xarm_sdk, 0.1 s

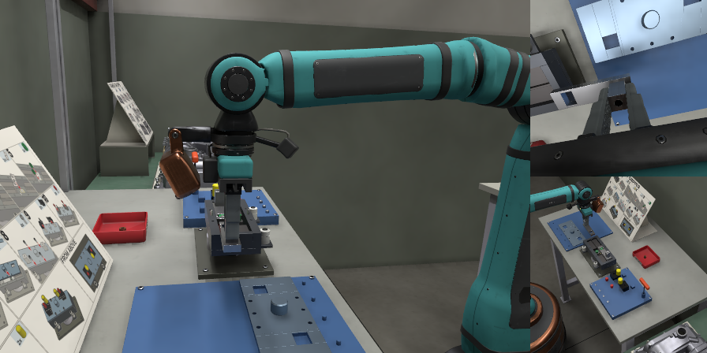R 543 131 1007, 0 1 -100, -24 97 1, 19. Camera 450 753 1241, 7 -97 -23, -100 -8 3
arm.set_servo_cartesian([543.3, 131.0, 1006.6, 179.6, 0.3, -166.2])
arm.set_gripper_position(149)

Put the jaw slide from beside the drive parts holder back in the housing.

arm.set_servo_cartesian([543.1, 72.5, 1018.6, 180.2, 0.2, -165.8])
arm.set_gripper_position(4)
